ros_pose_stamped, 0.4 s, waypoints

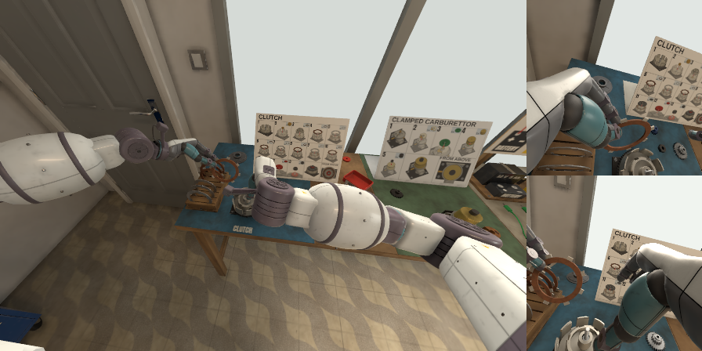R 604 84 189, 38 31 -87, 92 -15 35, 72, tips 22 -5 153, 21 122 155, 9 54 93. L 668 257 197, 0 -76 -65, -96 -17 21, 0, tips 21 -50 153, 28 -68 154, 6 -68 154. Base. Head 6 46. Camera 184 8 647, 69 8 -72, 11 -99 0
right_pose: {position: {x: 0.6036, y: 0.0844, z: 0.1885}, orientation: {x: 0.714, y: 0.652, z: 0.256, w: 0.014}}
right_gripper: {position: 0.0722}
right_thumb: {thumb_x: 0.0222, thumb_y: -0.0048, thumb_z: 0.1534}
right_index: {index_x: 0.0211, index_y: 0.1216, index_z: 0.1546}
right_middle: {middle_x: 0.0086, middle_y: 0.0540, middle_z: 0.0930}
left_pose: {position: {x: 0.6677, y: 0.2565, z: 0.1969}, orientation: {x: 0.723, y: -0.550, z: 0.251, w: 0.334}}
left_gripper: {position: 0.0000}
left_thumb: {thumb_x: 0.0208, thumb_y: -0.0505, thumb_z: 0.1525}
left_index: {index_x: 0.0278, index_y: -0.0676, index_z: 0.1538}
left_middle: {middle_x: 0.0056, middle_y: -0.0679, middle_z: 0.1537}
base: {forward: 0.0000, left: 0.0000, turn_left: 0.000}
head: {pan: 0.109, tilt: 0.799}

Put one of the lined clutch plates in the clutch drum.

right_pose: {position: {x: 0.6037, y: 0.0846, z: 0.1897}, orientation: {x: 0.713, y: 0.651, z: 0.262, w: 0.013}}
right_gripper: {position: 0.0801}
right_thumb: {thumb_x: 0.0216, thumb_y: -0.0101, thumb_z: 0.1524}
right_index: {index_x: 0.0219, index_y: 0.1267, index_z: 0.1538}
right_middle: {middle_x: 0.0086, middle_y: 0.0541, middle_z: 0.0923}
left_pose: {position: {x: 0.6374, y: 0.2040, z: 0.1799}, orientation: {x: 0.796, y: -0.355, z: 0.183, w: 0.454}}
left_gripper: {position: 0.0003}
left_thumb: {thumb_x: 0.0254, thumb_y: -0.0805, thumb_z: 0.1387}
left_index: {index_x: 0.0288, index_y: -0.0481, index_z: 0.1448}
left_middle: {middle_x: 0.0060, middle_y: -0.0585, middle_z: 0.1486}
base: {forward: -0.0001, left: -0.0001, turn_left: 0.000}
head: {pan: 0.107, tilt: 0.799}
